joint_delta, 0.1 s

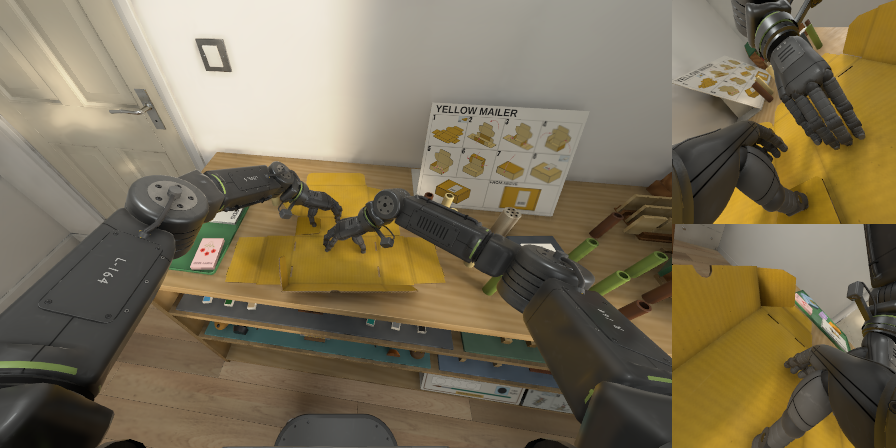R joints 58 26 -73 74 90 -55 -49, 536 -27 13, 1 3 -100, 9 100 3, 81, tips 13 -10 103, 18 89 104, 3 90 105, -11 90 102, -24 88 86. L joints 83 10 -125 41 -14 44 95, 626 29 27, 2 -11 -99, -20 97 -12, 55, tips 12 -6 105, 18 -73 105, 3 -73 105, -10 -73 102, -23 -74 92. Torso joints 765. Base. Head 0 49. Camera 126 -2 583, 66 0 -75, 0 -100 0

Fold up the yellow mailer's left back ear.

R498487491477494497497491t500504501i500500500m498499502r500500500l500500500 L540533498550494502518499t501499500i500501500m500500500l500499500 T499 B500500500 E500499
